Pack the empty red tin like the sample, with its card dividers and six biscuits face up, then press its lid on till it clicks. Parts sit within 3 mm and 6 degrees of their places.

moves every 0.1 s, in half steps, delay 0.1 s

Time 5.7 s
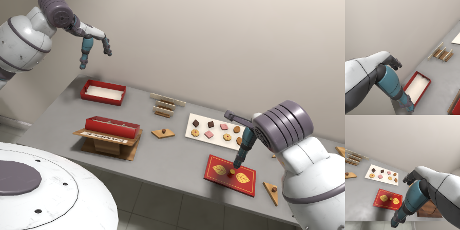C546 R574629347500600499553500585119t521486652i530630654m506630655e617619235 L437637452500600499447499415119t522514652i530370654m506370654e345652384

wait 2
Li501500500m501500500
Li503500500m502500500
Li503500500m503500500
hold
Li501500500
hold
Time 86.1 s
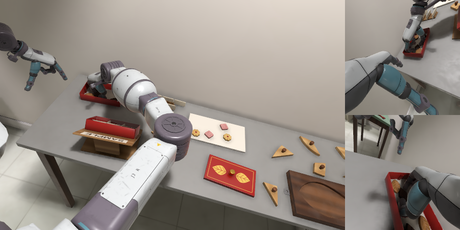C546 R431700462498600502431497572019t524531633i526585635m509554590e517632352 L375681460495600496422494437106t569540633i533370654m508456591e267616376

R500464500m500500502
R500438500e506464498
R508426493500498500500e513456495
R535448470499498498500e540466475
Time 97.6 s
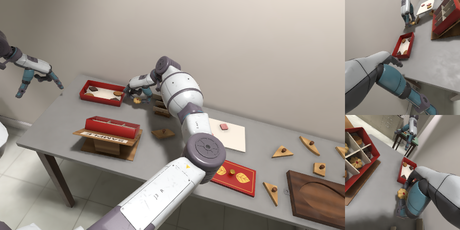C546 R478688448497600500404498527021t524529633i525586635m509554585e533633340 L374681446494600497414493450106t569540633i533370654m508456591e266599370

R401502534500492500500e438496549
R403500531500492500500e435498548
R404502531502492499500e434502544
R413502529502492499500e433500543
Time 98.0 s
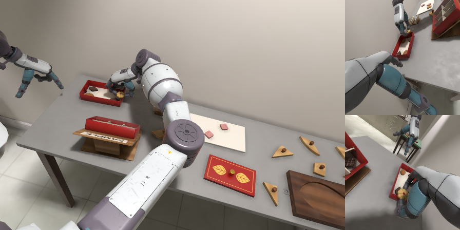C546 R456689456498600500402498521021t524529633i525586635m509554585e519632351 L374681446494600497414493450106t569540633i533370654m508456591e266599370

R424502525501494502500e441498535
R437502521501496502500
R453500517502496499500
R468500511
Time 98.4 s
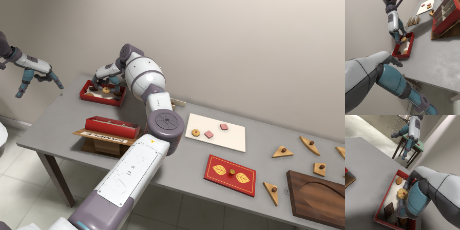C546 R441689461497600500401498516021t524529633i525586635m509554585e506632358 L374681446494600497414493450106t569540633i533370654m508456591e266599370

R484500504
hold
hold
Rt501501499
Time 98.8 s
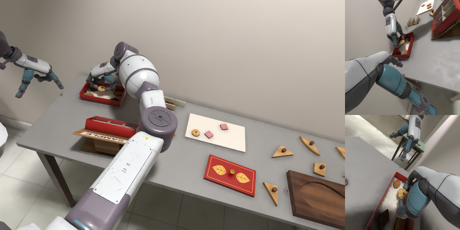C546 R438689462498600500401498516021t524529633i525586635m509554585e505632359 L374681446494600497414493450106t569540633i533370654m508456591e266599370

R503502501
R504508505
R507516506501498502500
R503526503
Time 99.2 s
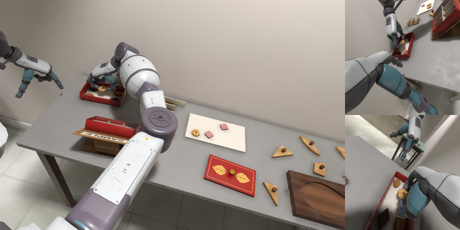C546 R438690463498600501401498515020t525529633i525586635m509554585e504634359 L374681446494600497414493450106t569540633i533370654m508456591e266599370

R501530502
R500532500
R500530500
R500524500
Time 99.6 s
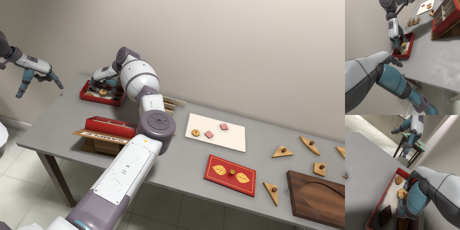C546 R439697463497600501401497515020t525529633i525586635m509554585e504638359 L374681446494600497414493450106t569540633i533370654m508456591e266599370

R500516500
Re500496500
hold
hold
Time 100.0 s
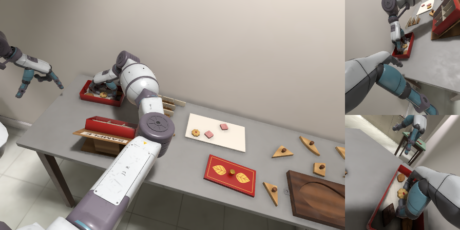C546 R439700463497600501401497515020t525529633i525586635m509554585e503638359 L374681446494600497414493450106t569540633i533370654m508456591e266599370

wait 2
R500500500t500501500i500499500
Rt500499500i500501500
hold
Rt500498500i500501500
Rt500498500i500501500
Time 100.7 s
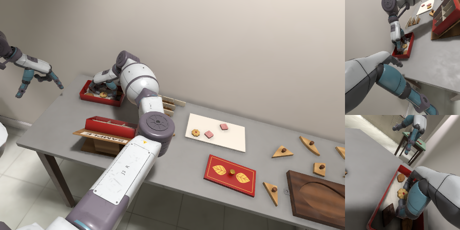C546 R439700463497600501401497515022t525529633i525587636m509554585e503638359 L374681446494600497414493450106t569540633i533370654m508456591e266599370

Rt500497500i500502500
Rt500499500i500503500m500500502
Rm500500505
Rm500500506
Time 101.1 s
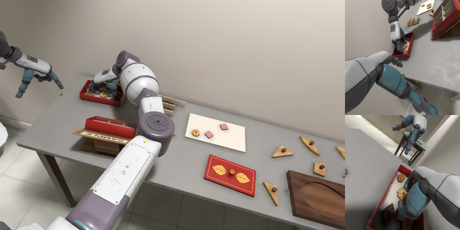C546 R439700463497600501401497515026t525526633i525590636m509554586e503638359 L374681446494600497414493450106t569540633i533370654m508456591e266599370

R500494500i500500499m500500505
R500478500
R500458500
R500436500m500500501
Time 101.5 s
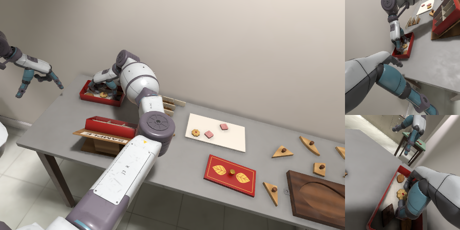C546 R439697463497600501401497515025t525526633i525590635m509554592e504636359 L374681446494600497414493450106t569540633i533370654m508456591e266599370

R512430493497504499500e520458496
R547454478498514494500e557458476
R581484467496522491500
R595500459496524491500
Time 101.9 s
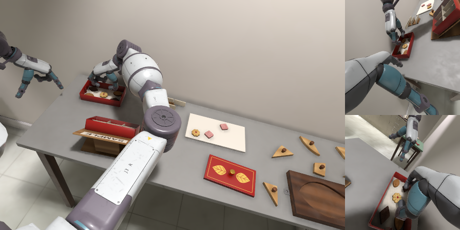C546 R443686461500600500402500520025t525526633i525590635m509554593e510629357 L374681446494600497414493450106t569540633i533370654m508456591e266599370

R597504458496526491500e586480445 L506498498
R595504459496526491500e579474444 L511490489
R595500457494522492500e569478446 L517480478
R597502456495520493500e565484443 L527468465499500503500
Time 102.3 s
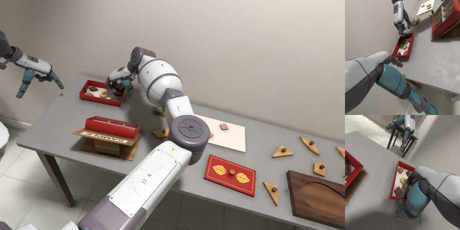C546 R464686452507600497408507538025t525526633i525590635m509554593e529625344 L375680445494600497414493450106t569540633i533370654m508456591e266599370

R597502458498520494500e564486439 L538462456
R598502460498520496500e562488436 L551456451499500503500
R588500462499518498500e553492444 L552456453
R558502474497510499500e533496460 L536472468498500501500
